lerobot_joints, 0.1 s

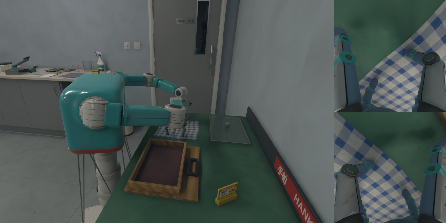R joints 84 10 -79 75 81 -82 -78, 423 59 12, 0 1 -100, -93 36 0, 77, tips 0 -46 123, 92 0 112, 0 45 123, -92 0 112. L joints 68 53 -70 89 -99 81 27, 506 267 12, 0 1 -100, 93 -37 0, 78, tips 0 45 123, 92 0 112, 0 -46 123, -94 0 111. Torso joints 396. Base. Camera 193 -941 604, 16 91 -39, 98 -18 0
{"right_j1.pos": 83.8, "right_j2.pos": 9.6, "right_j3.pos": -79.2, "right_j4.pos": 74.7, "right_j5.pos": 81.1, "right_j6.pos": -81.8, "right_j7.pos": -77.6, "right_grip.pos": 61, "right_thumb_x.pos": 0.0, "right_thumb_y.pos": -45.8, "right_thumb_z.pos": 123.2, "right_index_x.pos": 92.1, "right_index_y.pos": 0.0, "right_index_z.pos": 112.1, "right_middle_x.pos": 0.0, "right_middle_y.pos": 45.0, "right_middle_z.pos": 122.7, "right_ring_x.pos": -92.1, "right_ring_y.pos": 0.0, "right_ring_z.pos": 112.1, "left_j1.pos": 67.9, "left_j2.pos": 53.4, "left_j3.pos": -70.3, "left_j4.pos": 89.1, "left_j5.pos": -98.5, "left_j6.pos": 81.5, "left_j7.pos": 27.1, "left_grip.pos": 62, "left_thumb_x.pos": 0.0, "left_thumb_y.pos": 45.5, "left_thumb_z.pos": 122.9, "left_index_x.pos": 92.2, "left_index_y.pos": 0.0, "left_index_z.pos": 112.0, "left_middle_x.pos": 0.0, "left_middle_y.pos": -46.0, "left_middle_z.pos": 122.8, "left_ring_x.pos": -93.5, "left_ring_y.pos": 0.0, "left_ring_z.pos": 110.9, "t1.pos": 396.1, "forward.pos": 0.0, "left.pos": 0.0, "turn_left.pos": 0.0}

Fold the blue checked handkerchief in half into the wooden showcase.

{"right_j1.pos": 83.6, "right_j2.pos": 9.3, "right_j3.pos": -79.2, "right_j4.pos": 73.8, "right_j5.pos": 81.5, "right_j6.pos": -81.8, "right_j7.pos": -78.3, "right_grip.pos": 49, "right_thumb_x.pos": 0.0, "right_thumb_y.pos": -40.8, "right_thumb_z.pos": 123.2, "right_index_x.pos": 96.0, "right_index_y.pos": 0.0, "right_index_z.pos": 108.2, "right_middle_x.pos": 0.0, "right_middle_y.pos": 40.0, "right_middle_z.pos": 123.7, "right_ring_x.pos": -96.0, "right_ring_y.pos": 0.0, "right_ring_z.pos": 108.2, "left_j1.pos": 67.8, "left_j2.pos": 53.3, "left_j3.pos": -70.4, "left_j4.pos": 89.0, "left_j5.pos": -98.6, "left_j6.pos": 81.3, "left_j7.pos": 27.1, "left_grip.pos": 48, "left_thumb_x.pos": 0.0, "left_thumb_y.pos": 40.4, "left_thumb_z.pos": 122.9, "left_index_x.pos": 96.2, "left_index_y.pos": 0.0, "left_index_z.pos": 108.1, "left_middle_x.pos": 0.0, "left_middle_y.pos": -41.1, "left_middle_z.pos": 122.7, "left_ring_x.pos": -96.8, "left_ring_y.pos": 0.0, "left_ring_z.pos": 107.7, "t1.pos": 395.7, "forward.pos": 0.2, "left.pos": 0.0, "turn_left.pos": 0.0}
